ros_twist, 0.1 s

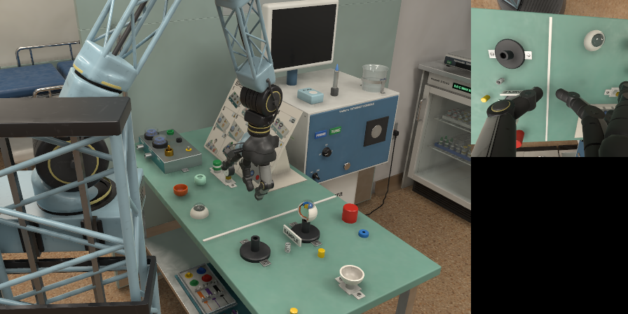R 345 -397 129, 5 4 -100, 89 44 6, 24, tips 0 -25 176, 30 124 157, 0 22 178, -30 122 159. Base. Camera -779 -287 790, 89 -4 -45, -5 -100 0

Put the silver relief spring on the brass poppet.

twist: {linear: {x: -0.221, y: -0.152, z: -0.087}, angular: {x: -0.03, y: 0.00, z: 0.44}}
gripper: {position: 0.024}
thumb: {thumb_x: 0.000, thumb_y: 0.000, thumb_z: 0.000}
index: {index_x: 0.000, index_y: 0.000, index_z: 0.000}
middle: {middle_x: 0.000, middle_y: 0.000, middle_z: 0.000}
ring: {ring_x: 0.000, ring_y: 0.000, ring_z: 0.000}
cmd_vel: {linear: {x: 0.000, y: 0.000}, angular: {z: 0.00}}
